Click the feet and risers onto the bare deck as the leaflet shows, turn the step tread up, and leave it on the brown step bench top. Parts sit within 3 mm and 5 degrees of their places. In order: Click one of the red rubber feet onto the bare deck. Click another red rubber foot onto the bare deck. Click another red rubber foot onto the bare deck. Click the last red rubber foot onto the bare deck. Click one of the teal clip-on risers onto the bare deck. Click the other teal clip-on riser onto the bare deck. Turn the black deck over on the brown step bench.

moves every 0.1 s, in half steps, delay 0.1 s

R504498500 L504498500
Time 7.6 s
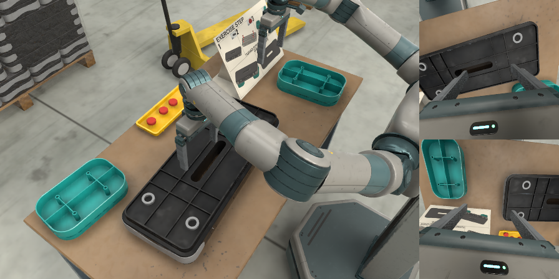C548 R557696531500600500437500422128e628665562 L491707419500600500437500422128e541633350

hold
R504500500e498500500 Le494496506
Re498498502 L502498500e492492504
Re498494506 Le490486504
Re498492508 Le488480503
Re500488508 L504500500e488476503
R502500500e500486510 L504500500e486472503
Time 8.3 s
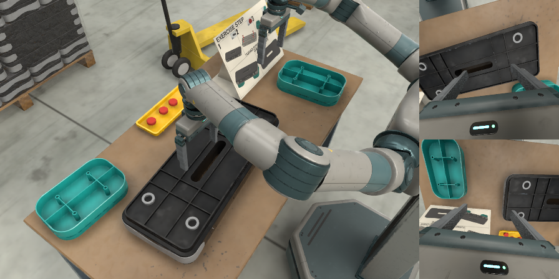C548 R557696531500600500437500422128e628664563 L491707419500600500437500422128e541631350

Re500484510 Le486470503
Re500484510 Le484468503
Re500484510 Le484466505
Re502482510 Le484466505
Re502482510 Le486468505
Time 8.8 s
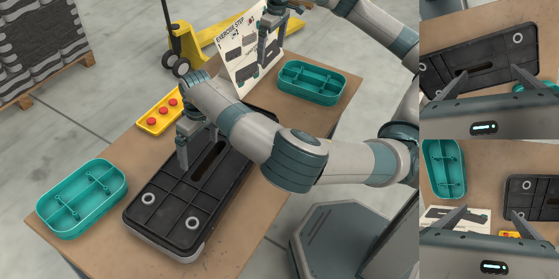C548 R557696531500600500437500422128e629659566 L491707419500600500437500422128e538623349

Re502484508 Le486470505
R504498500e500486506 Le486474507
Re500488504 L504496500e488476507
R504496500e500490502 Le490480506
Re500492502 L504494500
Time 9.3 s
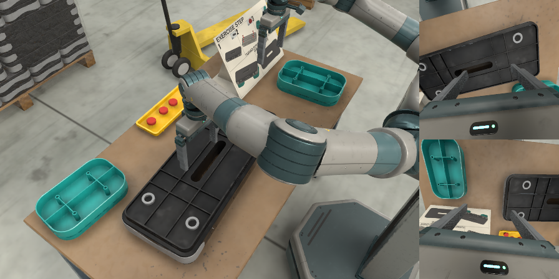C548 R557696531500600500437500422128e629656567 L491707419500600500437500422128e536617349

hold
hold
hold
hold
hold
L506496498 B501500499
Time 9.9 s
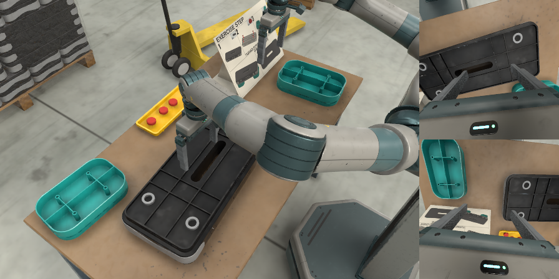C548 R557696531500600500437500422128e629655568 L491707419500600500437500422128e536616349

L508496494 B502501498
L510498492500498500500 B502502497
L511498487 B503502496
L515498483 B504502495
L517498481500498500500 B505503494
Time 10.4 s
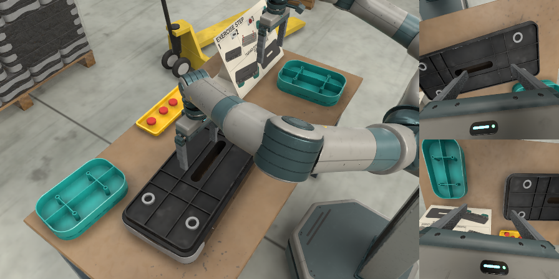C548 R557696533500600500436500423128e629655568 L491707419500600500437500422128e534616349

L519498479500496500500 B505504493
L521498475 B505504493
L523496473500496500500 B506504492
L525496469500496500500 B507504491
L527496469498494500500 B508505490
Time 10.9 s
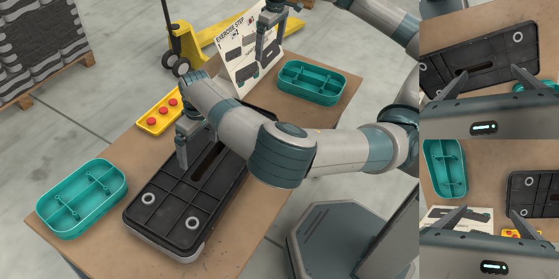C548 R556696536500600500434500425128e630655569 L490707419500600501437500423128e531618347

L528498467498494500500 B508505490
L528498465500494500500 B508505489
L530498463500494500500 B508505489
L534496460500494500500 B509506489
L532496460498494500500 B509506489
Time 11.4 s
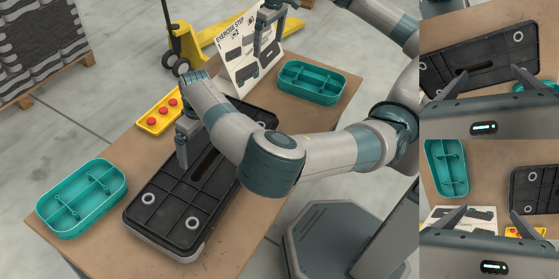C548 R556696542500600500431500428128e630655572 L490706420500600500437500422128e526622343

L532498460498494500500 B509506488
L532498460498494500500 B509506488
L534496460500494500500 B510506488
L534498458500494500500 B509506488
L534498458500494498500 B509506488
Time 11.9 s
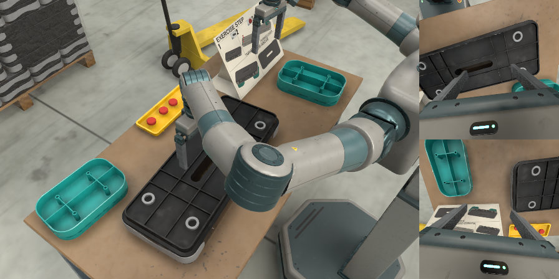C548 R555696547500600500428500430128e631655574 L490706420499600500437500422128e521626341

L532498458 B509506488
L532498460498494500500 B509505489
L530498463498494500500e514534463 B508505489
L530496465498494500500 B508505489
L528496465 B508505490
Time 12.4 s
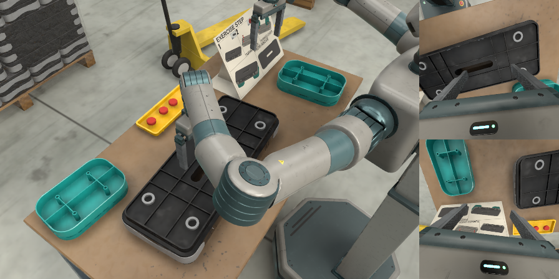C548 R555696553500600500425500434128e632655576 L490706420500600500437500422128e516634338

L526498467498496500500 B507504491
L525498469500496500500 B506504492
L525498471500496500500 B506504492
L523498473500496500500 B506504493
L519498477 B505503494
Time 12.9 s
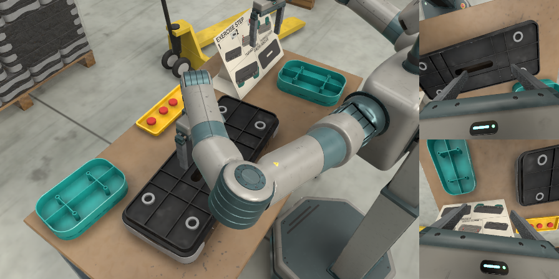C548 R555696557500600500423500436128e633655578 L491706420500600500437500423128e514635337

L515498481 B504503495
L515498483500498500500 B503502496
L513498485 B502502496
L512496489500498500500 B502501497
L508496494
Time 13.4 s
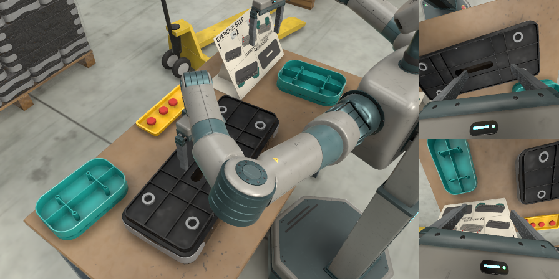C548 R555696559500600500422500437128e633655579 L491707419500600500437500423128e514632337

hold
hold
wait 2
L502500500
L498502502502500500500
L494506502504500498500e488528501
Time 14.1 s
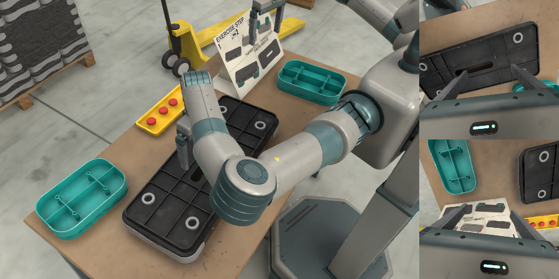C548 R555696559500600500422500437128e633655579 L491706419500600500437500422128e514631337

L488510505506500498500e484540499
L482516507506500498500e480552497
L478520511508500496500e476558501
L477526517508502496500e470568505
L473530523510502494500e466578510
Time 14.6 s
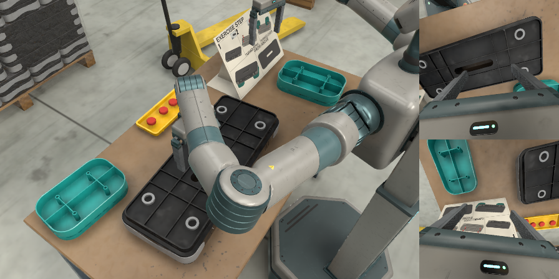C548 R555696559500600500422500437128e633655579 L488709420502600504437504423128e512639336

L469534529510504496500e461584520
L468538538510506494500e457590526
L468540546508508494500e452590538
L469540556508510494500e446590549
L469540566506512496500
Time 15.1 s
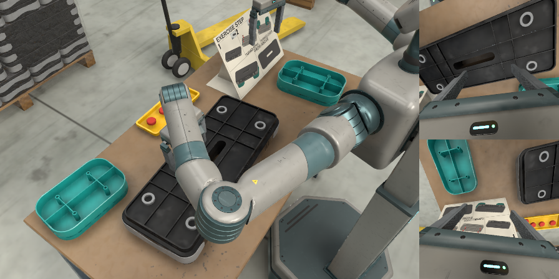C548 R555696559500600500422500437128e633655579 L480718428508599511434514426128e503659342

L469536574504516498500
Re498500498 L474534581502518498500e444570583
L474528587502518500500e444556591
L476520593500520502500e447542599
L478510593498520504500e451530600
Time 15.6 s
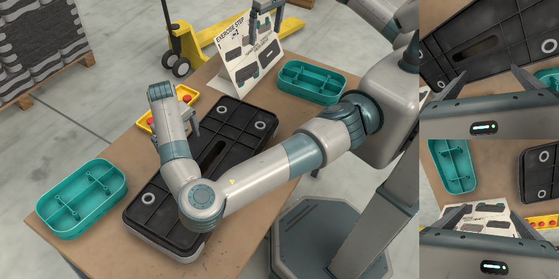C548 R555696559500600500422500437128e633655579 L474726445513598513427518434128e491673358

L480504593496522506500e453522608
L480496591494522508500e459510604
L482490587494520510500e463500606
L484484583495518512500e469494602
L485478575493518512500e474486593
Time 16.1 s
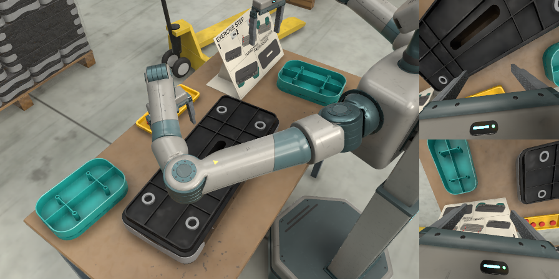C548 R555696559500600500422500437128e633655579 L469726464510599507417513446128e483675380

L487476567493516512500e480480583
L489474557493514512500e484480579
L492476548494512510500e489482563
L494478538494510508500e492484550
L495482528496506506500e494482540
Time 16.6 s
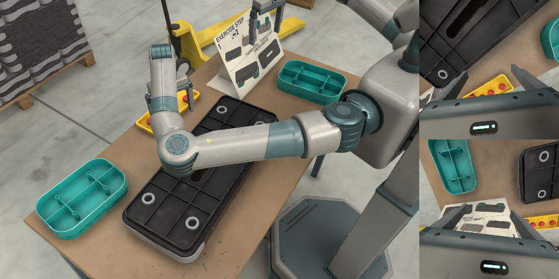C548 R555696559500600500422500437128e633655579 L466722476503600502411504455128e480671393

L499486518498504506500
hold
L502494504
hold
L502498500
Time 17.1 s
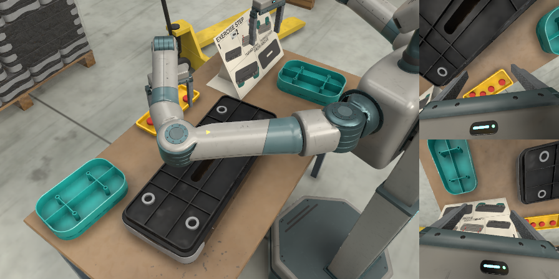C548 R555696559500600500422500437128e633655579 L465720480500600500410500457128e479669397

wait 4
L506496500
L506494500
hold
hold
hold
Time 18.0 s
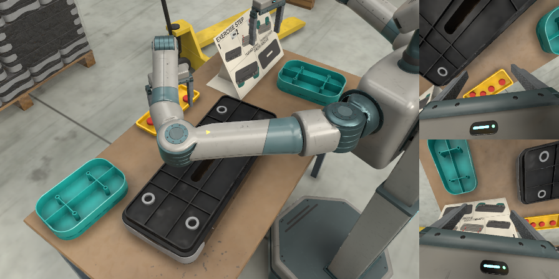C548 R555696559500600500422500437128e633655579 L465720480500600500410500457128e480669397

R526504507498496502500e531490513 L497502512500504500460
R553510516494494504500e567480527 L491508528500508500460
R585518528490490508500e608482541 L484514549498512500460
R608522535488486511500e632504546 L481516563498516500464
R622528538487484513500 L475520569500518500500
R628530538485482513500 L471522571500520500500
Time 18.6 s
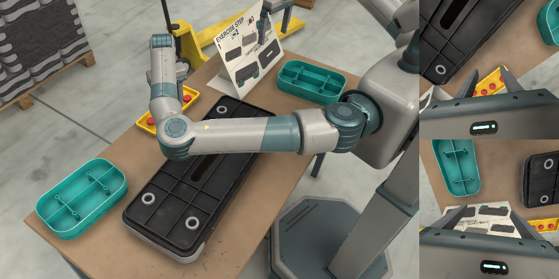C548 R566699563497600496425495434128e649652585 L463722487501600500407500463053e479669405

R628528538484482511500 L469522572500520502500
R628528538486482511500 L471522573500520502500
R630528538486482511500 L471524573502518502500
R630530538486482511500 L471528573502518502500
R630528538484482511500e648536487 L471542571502516502500
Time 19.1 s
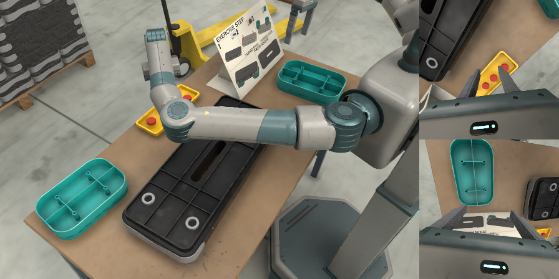C548 R592705571489598485436481426128e681662591 L456727502501600499403501477053e480671421

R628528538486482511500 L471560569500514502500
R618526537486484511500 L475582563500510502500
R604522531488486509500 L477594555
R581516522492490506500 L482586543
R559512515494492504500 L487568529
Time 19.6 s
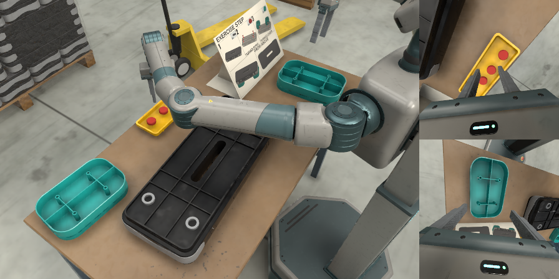C548 R618711579483595474448469421128e711669586 L451741517501600499401501486053e484677439

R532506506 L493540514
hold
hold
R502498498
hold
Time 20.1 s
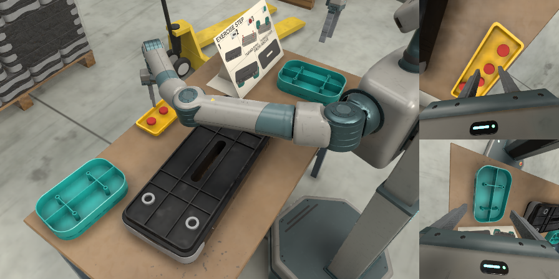C548 R625713581482594471451465420128e718671584 L449750521501600499401501486053e486681444

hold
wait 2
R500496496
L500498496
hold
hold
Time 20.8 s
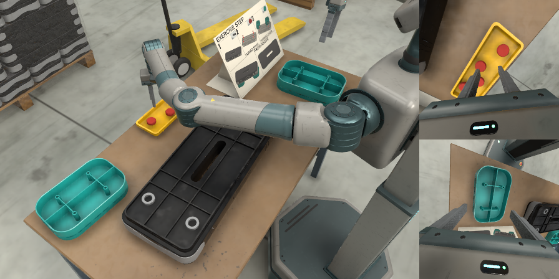C548 R625713581482594471451466420128e718670584 L449750521500600500401500486053e486681444

hold
R502498498 L506502498500494500500e502496504
L512506497500486500500
L516510497500478500500
L520512497500472500500
L520512497500470500500
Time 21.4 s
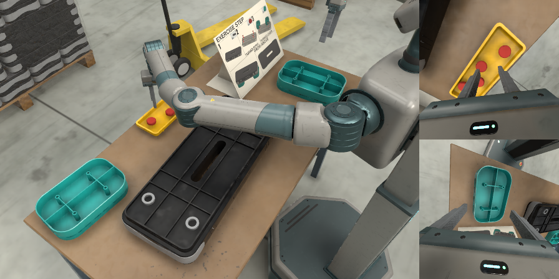C548 R625713581482594471451466420128e718671584 L450751520500600499403500478053e485681443

L520512497500468500500
L520512497500468500500
L520516497500470500500
L520520497500474500500
L516528497502478500500
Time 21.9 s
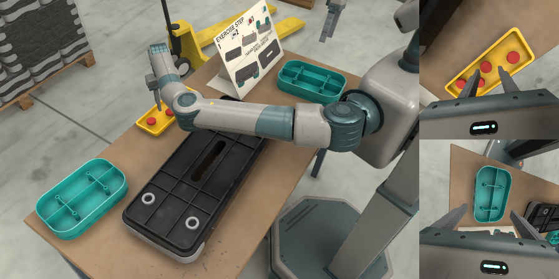C548 R625713581482594471451466420128e718671584 L454754520500600499409500458053e485683441

L512532497502484500500
L506534498
L502524498
L502512498500500500500
hold
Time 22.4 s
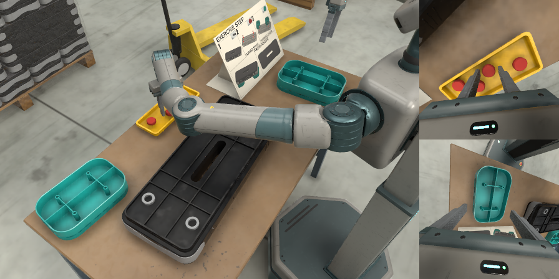C548 R625713581482594471451466420128e718671584 L456761520500600500414500448053e486687440

hold
hold
hold
L500498498500500500460
L500498498500500500460
L502498498500500500460
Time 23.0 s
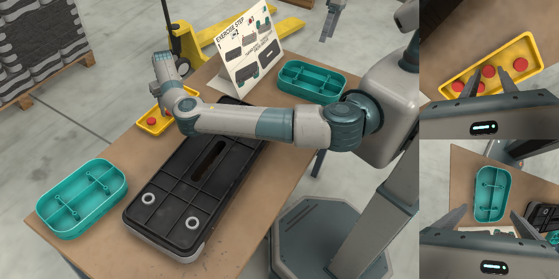C548 R625713581482594471451466420128e718671584 L456761520500600500414500449038e486687440

L502498498500500500490
L502484498500500500490
L500462498500500500490
L502430492
L503404482e487450487
L508386466
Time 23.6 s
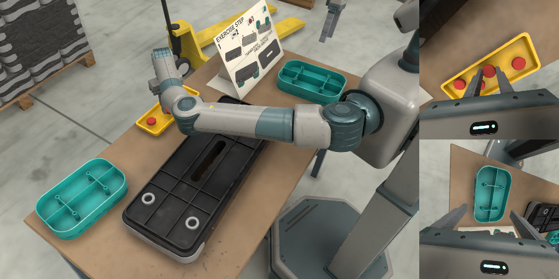C548 R625713581482594471451466420128e718671584 L456756520500600500414500449038e485685440

L510382447
L515394425
L517416403
L521444385
L524470373
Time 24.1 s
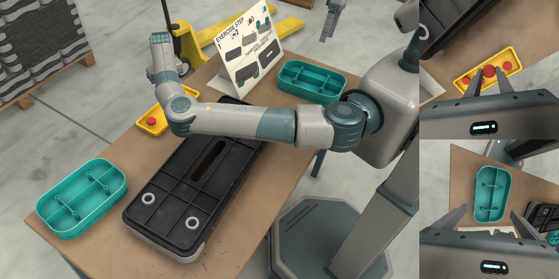C548 R625713581482594471451465420128e718671584 L458734509499600500414500449038e481675426

L526486369
L526496365e502496370
L528498365e508494371
L526498365e514488373
L528500365
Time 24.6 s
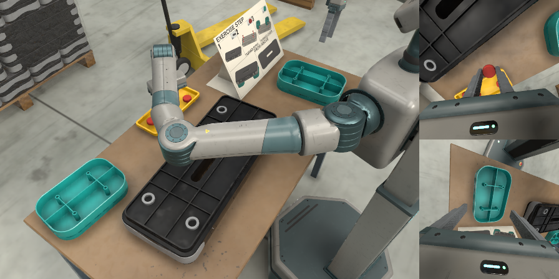C548 R625712581482594471451466420128e718670584 L463730482499600500414500449038e480673399

L526498365
L526498365
L528498365
L528500365
L526498367
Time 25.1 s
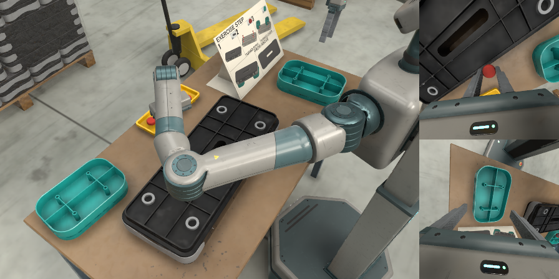C548 R625713581482594471451466420128e718671584 L468730454500600500414500449038e486671371

L526498367
L526496367
L528496367
L528498367
L528498367
